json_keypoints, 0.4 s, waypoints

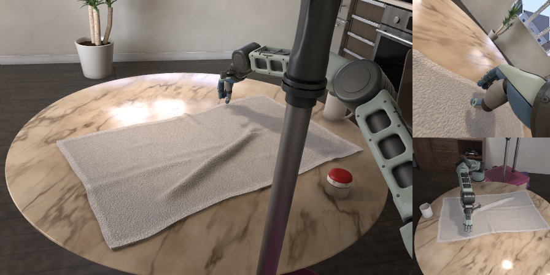R 797 679 793, 1 0 -100, 55 83 1, 30, tips 13 20 104, 17 62 105, 3 64 105, -10 63 102, -23 65 92. Camera -310 122 1337, 75 43 -50, 52 -85 5
{"arm": {"points": [796.6, 679.0, 913.2, 783.6, 658.5, 793.1, 811.1, 700.0, 793.3], "thumb": [13.1, 20.2, 103.8], "index": [17.4, 61.5, 104.8], "middle": [3.2, 63.6, 104.8], "ring": [-10.4, 63.0, 101.9], "little": [-23.2, 65.4, 92.2]}}

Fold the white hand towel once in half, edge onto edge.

{"arm": {"points": [653.4, 753.0, 918.2, 642.0, 727.8, 798.2, 666.2, 777.8, 798.2], "thumb": [12.3, 15.1, 104.6], "index": [17.2, 63.3, 105.7], "middle": [3.2, 63.1, 105.6], "ring": [-10.5, 62.8, 101.9], "little": [-23.3, 65.5, 92.2]}}
